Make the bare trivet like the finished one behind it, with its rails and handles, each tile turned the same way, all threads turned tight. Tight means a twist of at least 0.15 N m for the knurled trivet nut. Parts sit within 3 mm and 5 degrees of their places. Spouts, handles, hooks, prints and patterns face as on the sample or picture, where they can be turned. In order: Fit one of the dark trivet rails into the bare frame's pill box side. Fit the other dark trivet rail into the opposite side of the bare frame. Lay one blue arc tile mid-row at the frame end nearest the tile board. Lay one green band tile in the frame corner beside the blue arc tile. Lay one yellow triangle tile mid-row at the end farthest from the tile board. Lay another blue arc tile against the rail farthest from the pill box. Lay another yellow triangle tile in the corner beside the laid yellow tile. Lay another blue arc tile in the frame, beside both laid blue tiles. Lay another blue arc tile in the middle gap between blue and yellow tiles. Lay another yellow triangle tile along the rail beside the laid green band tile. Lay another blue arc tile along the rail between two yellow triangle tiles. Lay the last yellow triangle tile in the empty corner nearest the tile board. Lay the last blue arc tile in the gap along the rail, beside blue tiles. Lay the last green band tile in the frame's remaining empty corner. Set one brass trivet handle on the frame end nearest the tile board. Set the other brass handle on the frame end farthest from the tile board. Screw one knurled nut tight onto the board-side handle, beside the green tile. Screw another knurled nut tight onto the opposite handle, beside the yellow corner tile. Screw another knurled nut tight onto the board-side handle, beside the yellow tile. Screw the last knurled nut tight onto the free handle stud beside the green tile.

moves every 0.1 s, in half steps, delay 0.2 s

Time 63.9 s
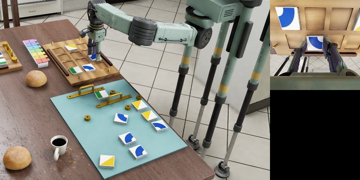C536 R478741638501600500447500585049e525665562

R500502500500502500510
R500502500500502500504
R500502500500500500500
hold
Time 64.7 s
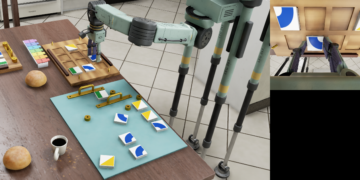C536 R478741638501600500447500585053e525664562

R531468452500514500507e546492456
R543472431500526500500e565494442
R549478423500536500500
R551486417500540500500
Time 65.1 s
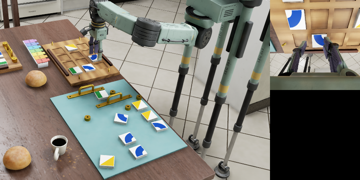C536 R483734629500600500456500590058e534662555

R552490415500540500500
R551492417498540499500
R550494419499540497500
R552496415499540497500
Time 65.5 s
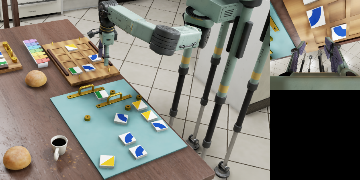C536 R493731614499600500480499598060e552664543

R552496415500538500500
R551498417500540500500
R552500415498540499500e598532473
R551502417499540497500
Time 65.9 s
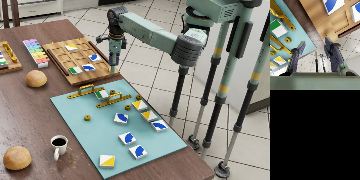C536 R505730595499600500512500599060e573668534

R552502415499540497500
R552500415498540499500
R551500417498540499500
R553502418498542499500
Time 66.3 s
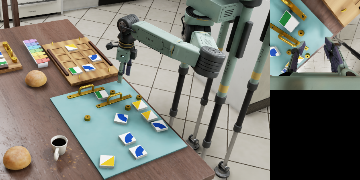C536 R516731578500600500539500592060e594675532

R552506415500542500500
R551506417500540500500
R551506417498540499500
R551508417499540497500
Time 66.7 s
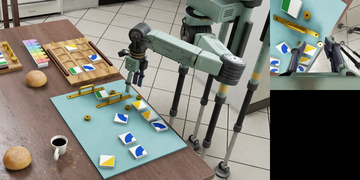C536 R526731563499600501561500579060e613681534

R550512419499538497500e568504524
R546516426498532499500e563488526
R538516440498522499500
R526518459500512500500
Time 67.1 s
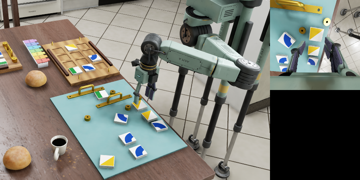C536 R538734545500600500582500558060e627683539

R515520474
R506514490498502499500
hold
R500502500
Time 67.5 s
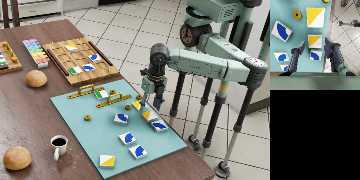C536 R542737539500600501585500553060e632685541

hold
hold
R500502500
R499512502
R499522502
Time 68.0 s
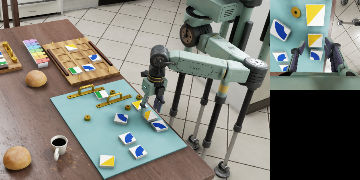C536 R542738539500600500585500553060e631685541

R499524502
R500520500
R500512500
hold
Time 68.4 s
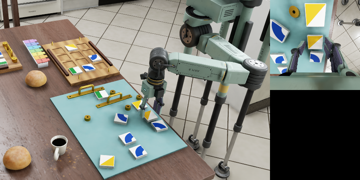C536 R542742539500600500585500553060e632687541

hold
R500500500500500500484
hold
hold
hold
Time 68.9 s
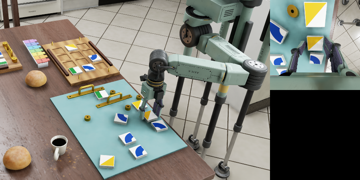C536 R542742539500600500585500553056e632687541

hold
hold
R500500500500500500493
R500500500500500500504
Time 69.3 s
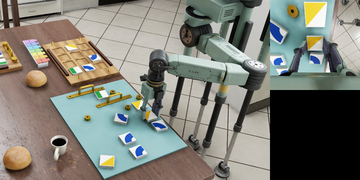C536 R542742539500600500585500553049e632687541

R500498500
R500488500
R498476504
R487462516500496500500
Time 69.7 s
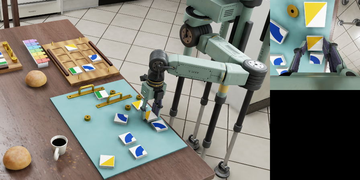C536 R542742539500600500585500553049e632687541

R470454531500492500500
R448458552500482500500
R433468570502474501500
R422478580500468500500
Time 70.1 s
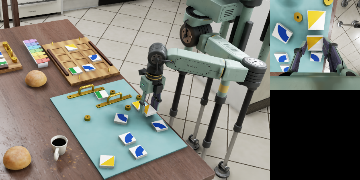C536 R538734543500600500583500556049e625681538

R421488582500466500500
R421494582502464501500
R422498580501464503500
R419500581501464503500
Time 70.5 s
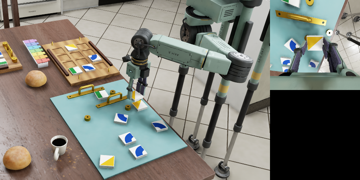C536 R522730559501600499568500573049e605674533

R419500581499464502500
R421500582502464501500
R422500580502466501500
R421500582501464503500
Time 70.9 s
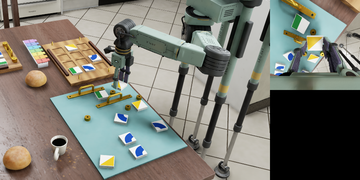C536 R505730575501600499547500588049e581669533

R421500582499464502500
R422498580499466502500
R419498581500464500500e392494547
R422500580500464500500
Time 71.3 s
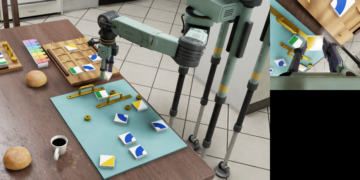C536 R486730594501600500521500598049e558665540

R421502582501464503500
R422502580501466503500
R419502581499464502500
R419504581499464502500
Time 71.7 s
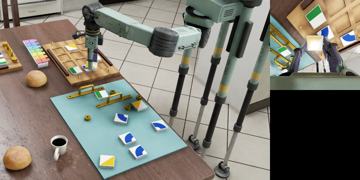C536 R470731611501600500496500600049e537664551

R419504581499466502500
R420504580501466503500
R419506581501464503500
R422510578499466502500
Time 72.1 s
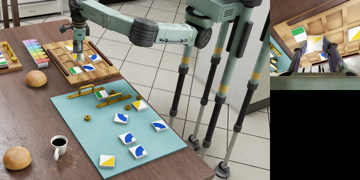C536 R453731628501600500471500596049e520665568

R426512575499468502500
R434514566499474502500
R446516553501484503500
R462518534501492503500
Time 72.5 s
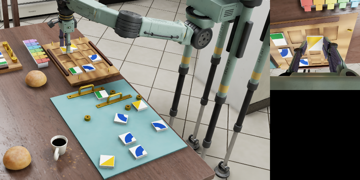C536 R438734643501600500450501587049e508669587

R476518521
R489514506
R496506500
hold
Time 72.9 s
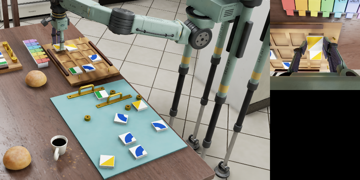C536 R432737648500600500447500585049e505672594

R500500500
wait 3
R500502500
R500508500
R500512500
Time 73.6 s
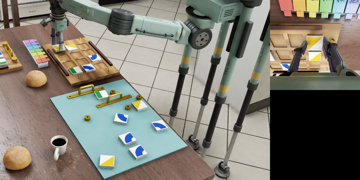C536 R432737648500600500447500585049e504672594

R500512500
R500510500
R500510500
R500510500
